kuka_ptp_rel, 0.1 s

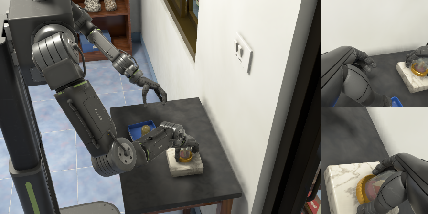R joints 21 34 -57 86 28 -37 15, 461 -124 48, 0 -1 -100, 82 57 -1, 62, tips 12 2 105, 18 76 105, 2 77 105, -10 77 102, -23 78 91. L joints 18 51 -67 113 -2 -25 103, 396 72 152, 1 -68 -73, -100 0 -1, 60, tips 13 -3 105, 17 -75 106, 3 -76 105, -11 -76 103, -23 -77 91. Torso joints 920. Base. Camera 127 -1109 1088, 19 76 -62, 97 -24 0

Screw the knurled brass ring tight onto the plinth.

R: PTP_REL {A1 3.03, A2 -0.73, A3 -2.28, A4 -3.84, A5 16.33, A6 -2.26, A7 -21.19}
R: GRIP(62.0)
L: GRIP(60.7)
